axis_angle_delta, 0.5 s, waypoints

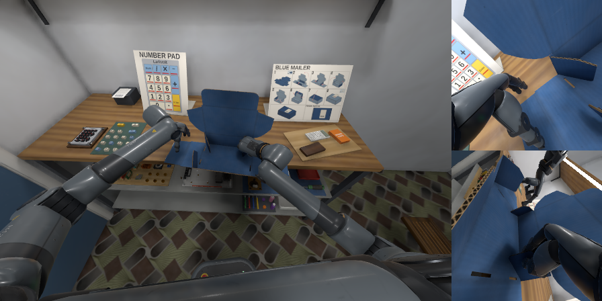R 571 -144 904, 55 -12 -83, 58 76 28, 0, tips 13 39 121, 24 52 125, 6 51 125, -14 43 56. L 659 154 903, -9 3 -99, -96 27 10, 96, tips 17 13 122, 29 -106 123, 6 -107 124, -13 -40 66. Base. Head -6 49. Camera 124 -8 1434, 65 -7 -76, -10 -100 0

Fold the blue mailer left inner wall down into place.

right position: 0.1 0.0 -1.4; rotation: 0.08 0.99 0.12 1.3; thumb: 0.8 2.6 -1.2; index: -0.1 -1.7 -0.8; middle: 0.0 -1.6 -0.9; ring: 0.0 0.0 0.0
left position: -1.2 0.4 -2.7; rotation: 0.04 -0.88 -0.47 0.3; thumb: 0.0 -0.1 0.0; index: 0.0 0.0 0.0; middle: 0.0 0.0 0.0; ring: 0.0 0.0 0.0
base: 0.0 0.0 0.0
head: -0.1 0.0
